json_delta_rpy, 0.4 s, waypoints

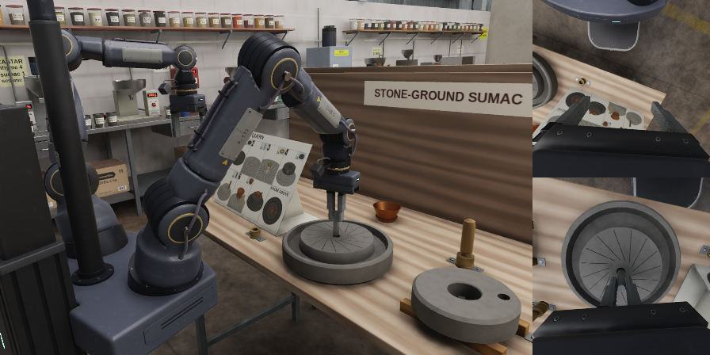R 451 -361 123, 0 0 -100, 0 100 0, 15. L 391 99 312, 0 0 -100, 0 100 0, 110. Base. Camera -404 -790 521, 76 58 -29, 60 -80 -4

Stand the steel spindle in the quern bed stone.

{"right": {"position": {"x": 0.1, "y": -1.1, "z": -20.4}, "rotation": {"roll": -0.1, "pitch": -0.2, "yaw": 0.0}, "grip": 0.00}, "left": {"position": {"x": -0.2, "y": 0.0, "z": 0.1}, "rotation": {"roll": 0.0, "pitch": -0.1, "yaw": 0.0}}}
